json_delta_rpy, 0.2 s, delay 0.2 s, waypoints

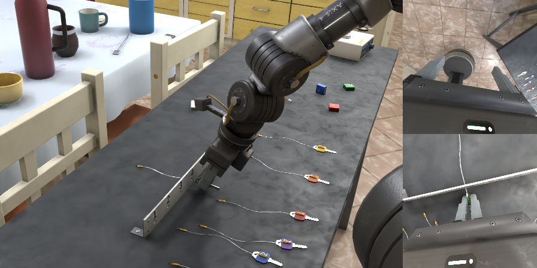R 479 -708 821, 31 -24 -92, -62 -79 0, 7. L 548 -67 1030, 0 0 -100, 0 -100 0, 110. Camera 678 30 1365, -21 -84 -50, -97 22 4

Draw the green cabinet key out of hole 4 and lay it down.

{"right": {"position": {"x": -73.7, "y": 60.1, "z": 14.7}, "rotation": {"roll": 0.2, "pitch": 0.4, "yaw": 0.1}, "grip": 0.00}, "left": {"position": {"x": -0.9, "y": 0.6, "z": 0.8}, "rotation": {"roll": 0.0, "pitch": -0.1, "yaw": 0.0}}}
